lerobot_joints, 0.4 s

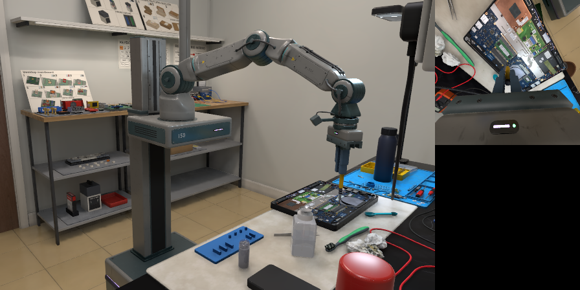R joints -15 67 -24 53 25 63 -61, 746 64 130, 1 1 -100, -82 57 -1, 10. Torso joints 559. Base. Camera 1150 -848 409, -69 69 -23, 70 71 2
{"j1.pos": -15.2, "j2.pos": 66.8, "j3.pos": -23.6, "j4.pos": 53.3, "j5.pos": 24.6, "j6.pos": 63.1, "j7.pos": -61.4, "grip.pos": 9, "t1.pos": 558.8, "forward.pos": 0.0, "left.pos": 0.0, "turn_left.pos": 0.0}

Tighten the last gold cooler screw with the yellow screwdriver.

{"j1.pos": -18.8, "j2.pos": 68.4, "j3.pos": -31.9, "j4.pos": 54.2, "j5.pos": 33.5, "j6.pos": 64.2, "j7.pos": -14.4, "grip.pos": 0, "t1.pos": 558.9, "forward.pos": 0.0, "left.pos": 0.0, "turn_left.pos": 0.0}
